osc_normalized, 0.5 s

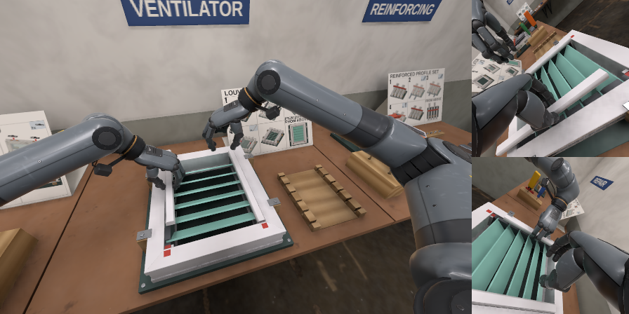R 554 -71 198, 8 7 -99, 18 98 8, 40, tips 17 18 123, 26 75 125, 6 75 124, -13 40 67. L 523 101 101, 2 5 -100, -9 99 4, 16, tips 17 -29 123, 25 -62 125, 6 -62 124, -13 -42 56. Base. Camera 134 -18 500, 76 -16 -63, -21 -98 0

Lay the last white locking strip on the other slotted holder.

[0.000, 0.000, 0.000, 0.000, 0.000, 0.000, 0.17, 0.000, 0.000, 0.000, 0.000, 0.000, 0.000, 0.000, 0.000, 0.000, 0.000, 0.000, 0.000, -0.277, -0.004, -0.052, 0.000, 0.001, -0.038, 0.97, 0.000, 0.000, 0.000, 0.000, 0.000, 0.000, 0.000, 0.000, 0.000, 0.000, 0.000, 0.000, 0.000, 0.000, 0.000]
